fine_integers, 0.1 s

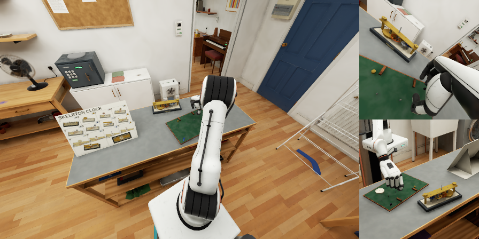R 618 -410 83, 0 -2 -100, 98 -21 1, 33, tips 22 29 160, 22 104 161, 9 62 105, -14 57 94, -30 56 84. Camera 11 113 783, 60 -36 -72, -52 -86 0
61823,-40994,8312,24270,19673,-137,3280,2175,2881,16045,2221,10358,16133,921,6225,10494,-1372,5703,9375,-3002,5578,8446

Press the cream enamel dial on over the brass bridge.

56439,-42340,7107,23211,21165,-63,3291,2129,2872,16042,2189,10370,16134,922,6226,10506,-1383,5735,9319,-3033,5575,8418
